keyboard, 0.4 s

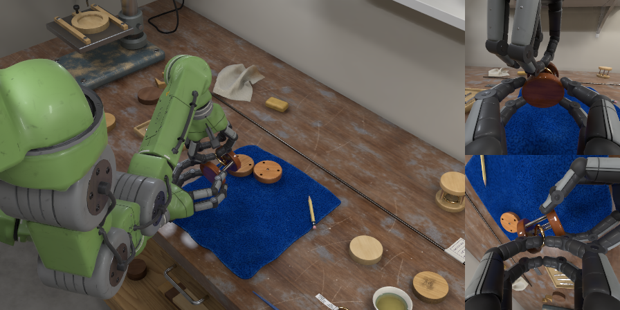R -41 915 1106, 19 95 24, -91 26 -33, 0, tips 18 -6 131, 18 10 130, -18 7 132, -18 -7 132. L -50 952 1070, 69 -3 73, 73 0 -69, 53, tips 20 35 146, 18 -34 146, -18 -34 146, -18 36 146. Camera 1040, 0 64 77, 100 0 0

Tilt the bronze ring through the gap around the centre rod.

R> z16 thumb 0 -9 0 index 0 8 0 middle 0 10 -1 ring 0 -10 -1 L> x15 thumb -1 0 0 index 2 0 -1 middle 2 0 0 ring 2 0 -1
